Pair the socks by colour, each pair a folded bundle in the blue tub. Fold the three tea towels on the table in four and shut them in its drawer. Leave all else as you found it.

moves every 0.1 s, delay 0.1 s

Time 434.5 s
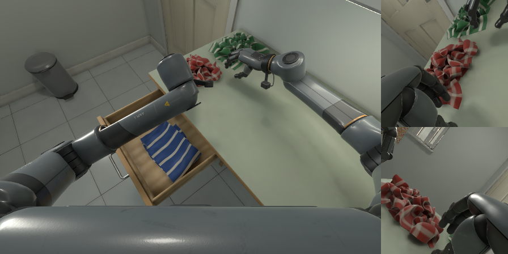C561 R544625386467588533438453563037t517520623i526574625m506574625r485574621e606585276 L495623357499600500496500400035t517479624i526428625m506427625r485427621e423603284 E500560

L499500500
Rt500499500i500501500m500501500r500501500 Lt500501500i500499500m500499500r500499500
R499500502t500497500i500503500m500503500r500503500 L500501502500502500500
R498501503 L500501503500504500500i500499500
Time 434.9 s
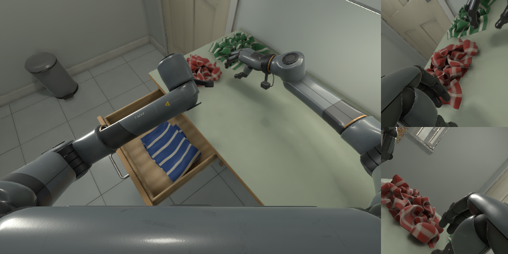C561 R545625386467588533438453563038t517520623i526574625m506574625r485575621e605585276 L495623357500600500495500400036t517480624i526427625m506427625r485427621e423603284 E500560

R495502506501500501500 L500502506500508499500
R493503510502500502500 L500503508500512499500
R492503512502500502500t500499500 L501503510500514500500e490491505
R493503513502500501500 L501504511500515500500
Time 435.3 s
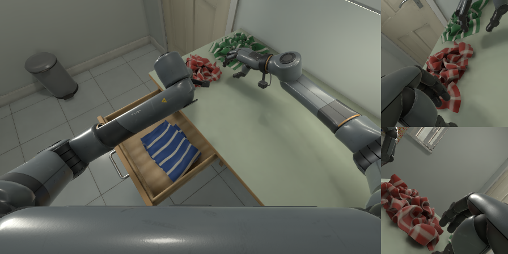C561 R542627390465587535439450562043t517517623i526577625m506577625r485577621e601588279 L496624361500600500479500402037t517480624i526427625m506426625r485426621e420600285 E500560

R493503513502500501500 L501504510500515500500
R492503512502500502500 L501504510500514500500
R492503512502500502500 L501504510500514499500
R492503512502501501500 L501504510500515499500
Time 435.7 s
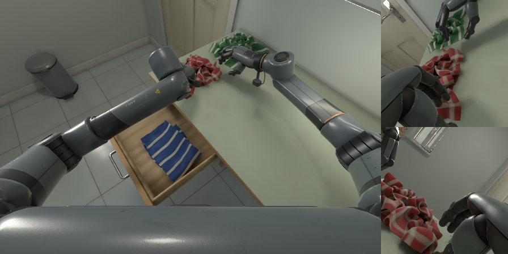C561 R539628395463585537440448560043t517517623i526577625m506577625r485577621e595591283 L496626365499600500460500408037t517480624i526427625m506426625r485426621e418597288 E500560

R492503512502501501500 L500503510500515499500
R492503512502500502500 L501503510500515500500
R492503512502500502500 L501503510500515500500
R493503511 L501504510500514499500
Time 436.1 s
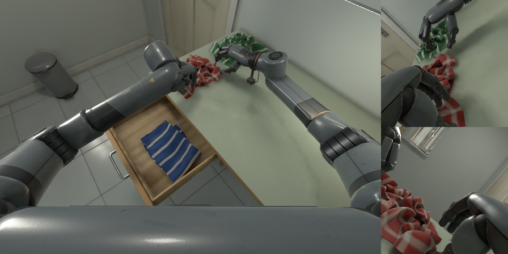C561 R535630401461583540442444559043t517517623i526577625m506577625r485577621e588592287 L497628370500600500438499422037t517480624i526427625m506426625r485426621e417593291 E500560

R494502509501500501500 L500503508501511499500
R496501506501500501500 L500501505500507500500
R499501502 L500500502500503500500
hold
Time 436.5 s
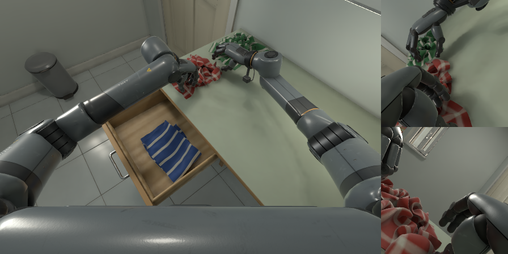C561 R533630404460582540442443558043t517517623i526577625m506577625r485577621e584593289 L497629372500600500429500429037t517480624i526427625m506426625r485426621e417591293 E500560

R500500500
L500500500500500500500
hold
R500500500 L500501500
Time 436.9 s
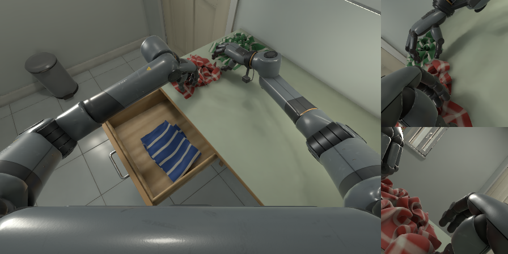C561 R533630404460582540442443558043t517517623i526577625m506577625r485577621e584593289 L497629373500600500429500430037t517480624i526427625m506426625r485426621e417591293 E500560

R500501500 L501503500
R500504500 L501507500
R499506500 L500511500
R499507500 L500512501
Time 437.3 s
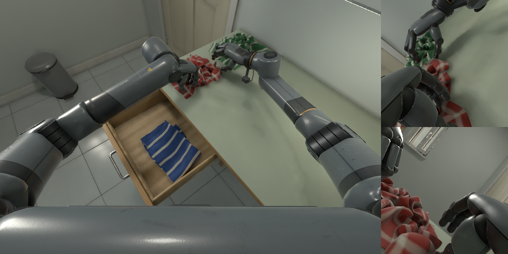C561 R533632404460582541442443558043t517517623i526577625m506577625r485577621e583593289 L497631373500600500429500430037t517480624i526427625m506426625r485426621e418592292 E500560

R498507500 L500512501
R498507500 L500512500
R499507501 L501512500
R500505501 L501510500
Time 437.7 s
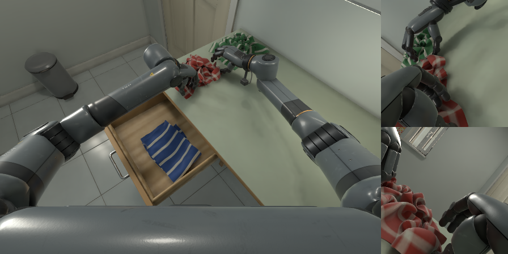C561 R532635405460582540442443558043t517517623i526577625m506577625r485577621e581594290 L497637373500600500429500430037t517480624i526427625m506426625r485426621e419594292 E500560

R500503500 L500506500
R499501500 L500503500
hold
Li500499500
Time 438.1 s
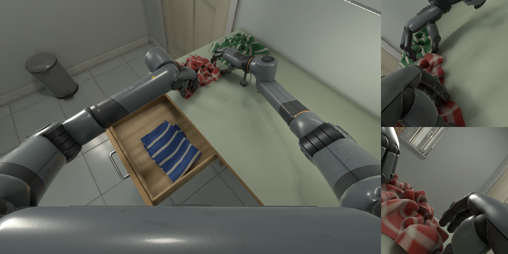C560 R532636405460582541442443558043t517517623i526577625m506577625r485577621e580594290 L498638373500600501429501430037t517480624i526427625m506427624r485426621e419594292 E500560

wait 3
Lm500499500
R500501501
Li500498500m500498501
hold
hold
Rt500499501 Lt500495500i500503501m500504501r500504500
Li500504500m500505500
L499503500t500495500i500505500m500505500r500504500
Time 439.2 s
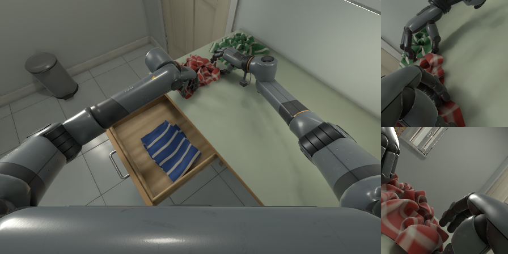C560 R532636405460582540442443558043t517517624i526577625m506577625r485577621e580594290 L498638374501600501429501430032t517477624i526428625m506428625r485429621e419594292 E500560

Rt500499500 Lt500495500i499506500m500506500r500504500
Lt500496500m500501500r500504500
Lt500496500i499506500r500504500
Lt500496500i499507499r500504500
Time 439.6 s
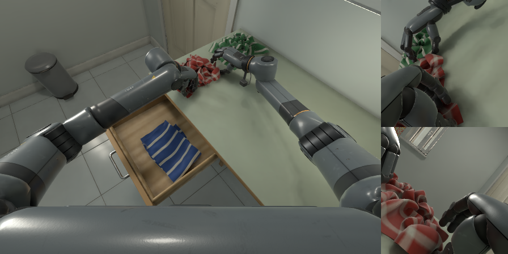C560 R532636405460582540442443558043t517517624i526577625m506577625r485577621e580594290 L498638374501600501429501430025t517472624i525433625m506429625r486434621e419594292 E500560

R498501501t500498500 L498503499t500496500r500504500
Lt500496500i500503500r500504500
Lt500495500r500504500
L498503500t500495500i500499500r500504500
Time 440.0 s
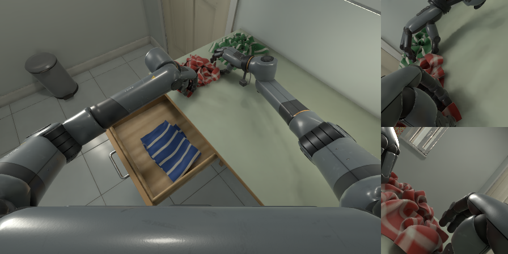C560 R532636405460582540442443558044t517516624i526577625m506577625r485577621e580594290 L498638373501600501429501430018t517468624i525437625m506428625r486438621e419594292 E500560

Lt500495500r500504500
R500502500t500499499 L499503500t500495500r500505500
Lt500495500r500505500
Lt500495500r500505500
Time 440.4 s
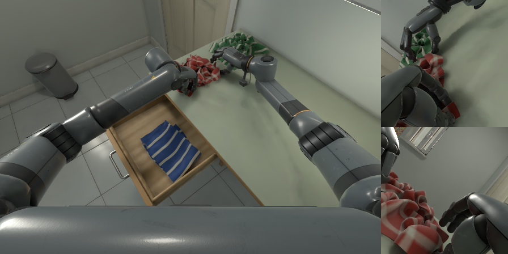C560 R532636405460582540442443558043t517517623i526577625m506577625r485577621e580594290 L498638373501600501429501430013t517462624i525437625m506428625r487444621e419594292 E500560

Rt500499500 Lt500495500r500505500
Lt500494500r500505500
Lt500493499r500503500
Lt501488496i499506499m500504499r499492500
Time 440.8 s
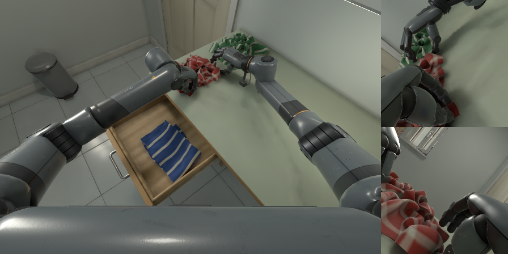C560 R532636405460582541442443558044t516516623i526577625m506577625r485577621e580594290 L498638373500600501429501430010t517459625i525437625m506428625r487449621e419594292 E500560

R500501501t500500501 Lt502478490i499513496m500508498
Rt501500501 Lt504473486i499517494m500511497
hold
hold
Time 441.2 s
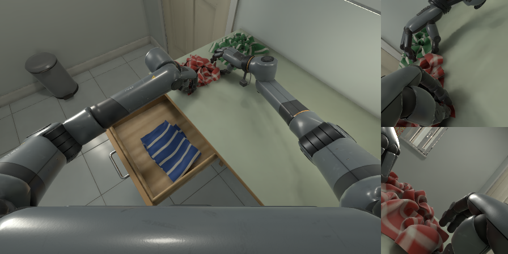C560 R532636405460582540442443558043t517517624i526577625m506577625r485577621e580594290 L498638373501600501429501430000t516451622i525438625m506434624r486441621e419594292 E500560

hold
Li499517494
hold
Rt500499500 Lr500501500
hold
hold
R499503501
R499505501
hold
R499505501t500498501
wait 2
Rt500497500 L498498499
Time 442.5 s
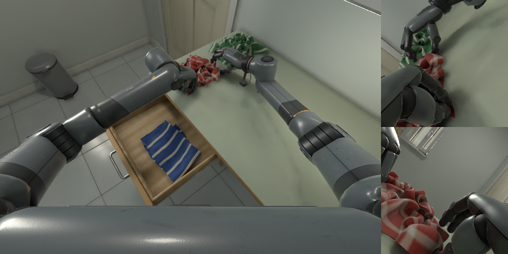C560 R532636405460582540442443558042t517518624i526577625m506577625r485577621e580594291 L498638374501600501429501430000t516451622i525438625m506434624r486441621e419594292 E500560

L497493496
R498505501t500496500 L496482493
L495474490
L494472488t505479489
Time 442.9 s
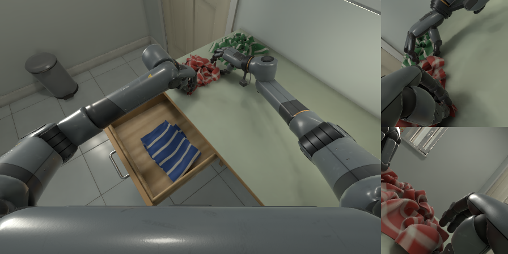C560 R532636405460582540442443558043t517517624i526577625m506577625r485577621e580594291 L496631370500600501429501430000t515450621i525438625m506435623r486441621e415593291 E500560

R499505501 L493475487
L491477485500501500500
Rt500496500 L489479484500502499500
L488480483501502498500
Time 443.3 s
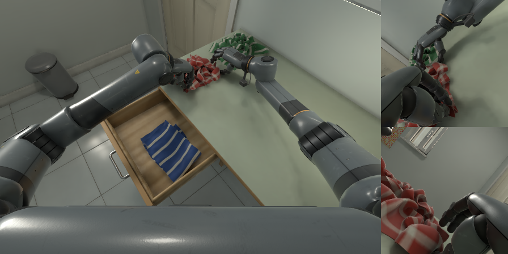C560 R532636405460582540442443558043t517517623i526577625m506577625r485577621e580594291 L492619362501600502428502431000t515450621i525438625m506435623r486441621e409591288 E500560

R499505501 L487480482501502498500e479493489
L485482481501503499500
L484483480500503499500
Rt500496501 L483484479500502498500
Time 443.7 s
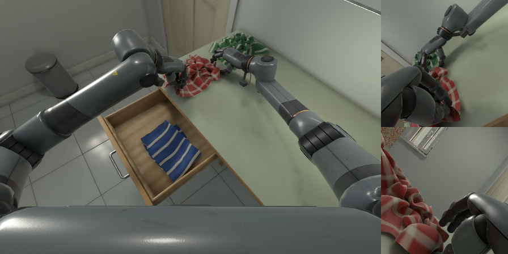C560 R532636405460582540442443558043t517517623i526577625m506577625r485577621e580594291 L486611354503600504426505433000t515450621i525438625m506435623r486441621e400589282 E500560

L482485477501502498500
L480487476501502498500
L480489477500502499500
L484493483500502499500
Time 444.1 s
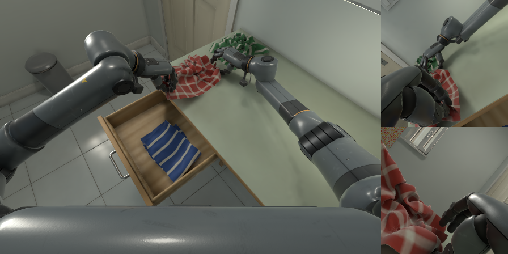C560 R532636405460582540442443558043t517517624i526577625m506577625r485577621e580594291 L478605344506600506424508436000t515450621i525438625m506435623r486441621e390586272 E500560

L490496490
L495499496
hold
hold
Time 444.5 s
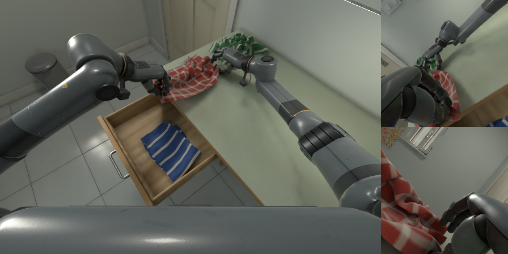C560 R532636405460582540442443558043t517517624i526577625m506577625r485577621e580594291 L475604341507600506423509436000t515450621i525438625m506435623r486441621e387585268 E500560

hold
hold
hold
Rt500495500 L499501503
hold
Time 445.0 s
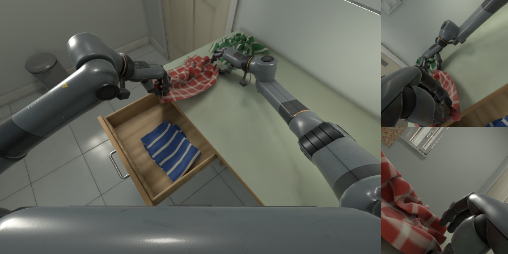C560 R532636405460582540442443558043t517517624i526577625m506577625r485577621e580594291 L475604341507600506423509436000t515450621i525438625m506435623r486441621e387585269 E500560

hold
hold
hold
L499500500
L496499497
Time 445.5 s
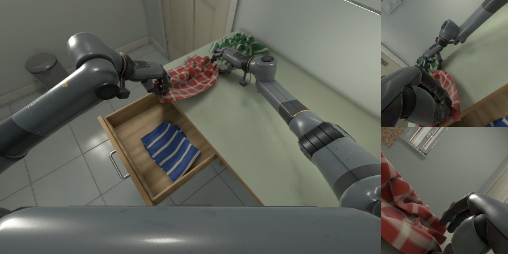C560 R532636405460582540442443558043t517517623i526577625m506577625r485577621e580594291 L475604341507600506423509436000t515450621i525438625m506435623r486441621e387585268 E500560

L492497493
L489496491
L488496490
Rt500495501 L488496490
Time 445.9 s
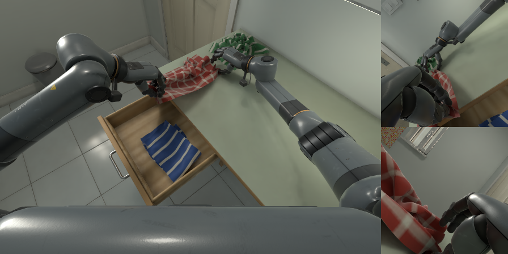C560 R532636405460582540442443558043t517517623i526577625m506577625r485577621e580594291 L470602337507600506423509436000t515450621i525438625m506435623r486441621e384582263 E500560

L491497492
L495498495
hold
hold
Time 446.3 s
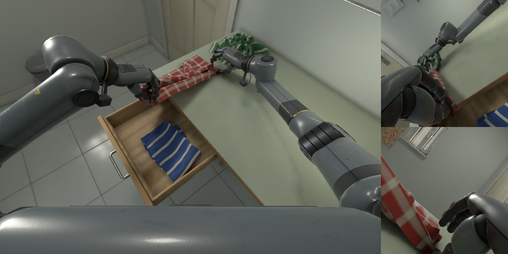C560 R532636405460582540442443558043t517517624i526577625m506577625r485577621e580594291 L468601334507600506423509437000t515450621i525438625m506435623r486440621e382581260 E500560

L499501502
hold
hold
hold
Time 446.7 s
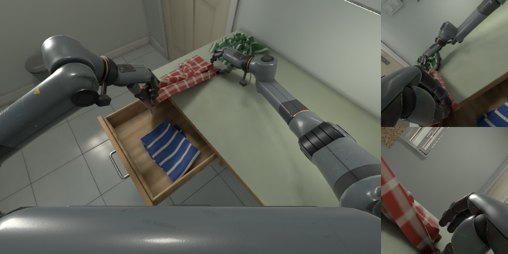C560 R532636405460582540442443558043t517517624i526577625m506577625r485577621e580594291 L468601334507600506423509437000t515450621i525438625m506435623r486440621e382581260 E500560

hold
hold
hold
hold
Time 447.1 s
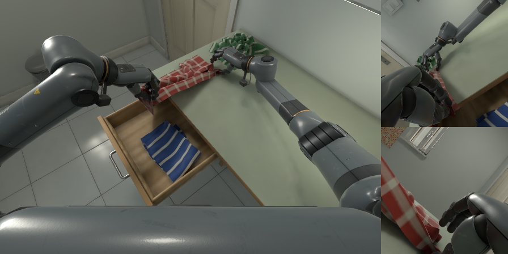C560 R532636405460582540442443558043t517517624i526577625m506577625r485577621e580594291 L468601334507600506423509437000t515450621i525438625m506435623r486440621e382581260 E500560

hold
Rt500495500
hold
hold
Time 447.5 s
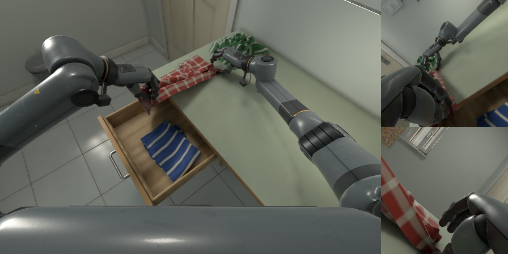C560 R532636405460582540442443558043t517517624i526577625m506577625r485577621e580594291 L468601334507600506423509437000t515450621i525438625m506435623r486440621e382581260 E500560

hold
R500506501499501499500t500501500i500496500m500497500r500497500
R500506501498501498500t500504500i499494500m500495500r500495500
R500506501495502496500t500504500i499494500m500495500r500495500
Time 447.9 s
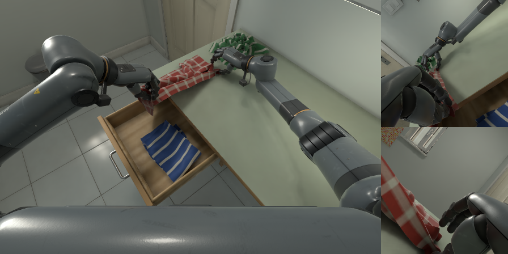C560 R532637405463584539441446561036t517520623i526572625m506573625r485573621e581593291 L468601334507600506423509437000t515450621i525438625m506435623r486440621e382581260 E500560

R500505501493503493500t500503501i499494500m500495500r500495500
R500505502492503492500t500503501m500495500r500495500 L500500501
R500504502492503492500t500503501
R500505502491503492500t500503499i500496499r500496500
